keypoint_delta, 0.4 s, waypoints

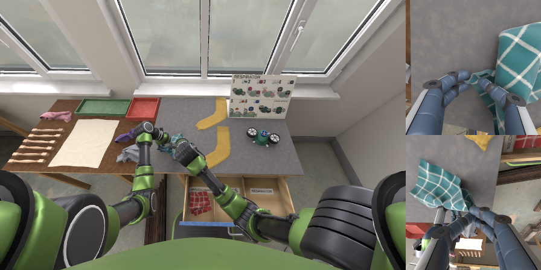R -146 724 335, -38 92 9, -1 10 -100, 0, tips 0 -4 146, 12 2 147, -12 2 147. L -232 823 425, -3 100 -1, 99 3 17, 15, tips 0 17 145, 12 -16 147, -12 -14 147. Base. Head 0 57. Camera 1601, 0 84 54, 100 0 0

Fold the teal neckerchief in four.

R500500501500499503500500495t500527483i500478488m500478487 L506504501487499496513499501t500494501i500508500m500509500 B500500500
